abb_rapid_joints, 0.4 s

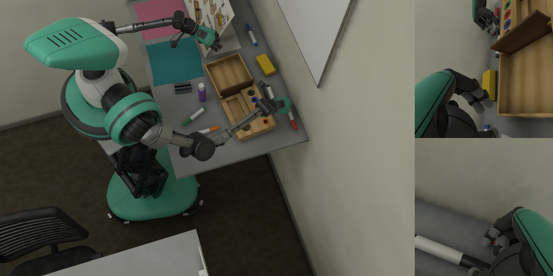R joints 31 27 -19 59 35 -42 32, 627 -313 33, 15 36 -92, 91 -41 -1, 19, tips 15 23 124, 15 71 125, 6 44 75, -10 40 66, -22 39 60. L joints 34 28 -40 95 51 -54 -45, 546 53 151, 45 1 -89, -26 96 -12, 27, tips 15 -26 124, 24 -68 126, 6 -67 125, -10 -40 66, -21 -39 60. Torso joints 449. Base. Camera -141 -890 1761, 22 34 -92, 79 -61 -4
T_ROB_R: MoveAbsJ [31.0,26.6,-19.0,58.7,34.8,-42.5,31.6], vmax, fine, tool0;
T_ROB_R: g_MoveTo 19.1;
T_ROB_R: Set_thumb [15.1,23.2,124.1];
T_ROB_R: Set_index [15.2,70.7,125.3];
T_ROB_R: Set_middle [6.3,43.8,74.5];
T_ROB_R: Set_ring [-9.8,40.3,66.5];
T_ROB_R: Set_little [-21.6,39.2,59.9];
T_ROB_L: MoveAbsJ [33.8,28.1,-40.3,94.5,51.3,-53.6,-45.4], vmax, fine, tool0;
T_ROB_L: g_MoveTo 26.6;
T_ROB_L: Set_thumb [14.9,-25.9,124.4];
T_ROB_L: Set_index [24.1,-67.6,125.6];
T_ROB_L: Set_middle [6.4,-67.3,125.4];
T_ROB_L: Set_ring [-10.1,-40.3,66.1];
T_ROB_L: Set_little [-21.0,-39.4,59.7];
Set_torso [449.1];
Set_base [0.0,0.0,0.0];

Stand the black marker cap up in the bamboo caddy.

T_ROB_R: MoveAbsJ [32.1,25.4,-19.5,56.7,34.2,-41.7,31.5], vmax, fine, tool0;
T_ROB_R: Set_thumb [14.5,22.5,124.8];
T_ROB_R: Set_index [14.8,70.4,125.3];
T_ROB_R: Set_ring [-9.8,41.0,66.0];
T_ROB_R: Set_little [-21.4,39.3,60.0];
T_ROB_L: g_MoveTo 26.4;
T_ROB_L: Set_thumb [14.9,-26.0,124.4];
T_ROB_L: Set_index [24.5,-67.5,125.8];
T_ROB_L: Set_middle [6.4,-67.4,125.4];
T_ROB_L: Set_ring [-10.1,-40.2,65.7];
T_ROB_L: Set_little [-21.3,-38.6,58.9];
Set_base [0.2,0.0,0.0];
